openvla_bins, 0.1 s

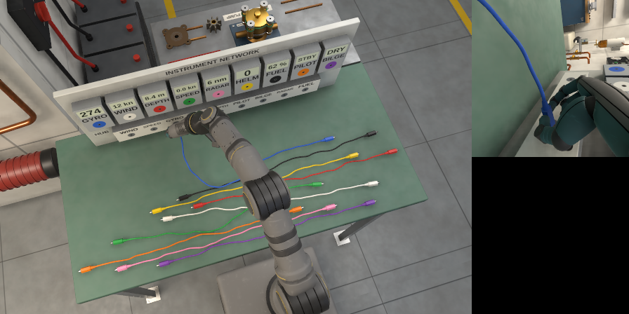R -185 -90 1232, -17 -19 97, -94 31 -11, 3, tips 16 27 91, 16 48 92, 5 38 53. Base. Camera 1181, -1 -37 -93

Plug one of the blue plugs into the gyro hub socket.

128 128 128 128 128 128 0 129 130 127 129 126 127 128 128 128 128 128 128
